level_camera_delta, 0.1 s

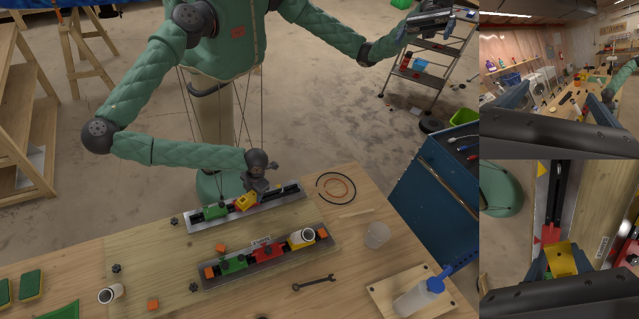R 48 1004 664, 0 100 0, 67 0 -74, 46. L 512 443 823, -53 7 -84, -75 42 51, 110. Base. Camera 1124, -1 76 64, 100 1 0

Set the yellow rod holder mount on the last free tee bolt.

R547500527500517500490 L500500500500500500500 B500500500
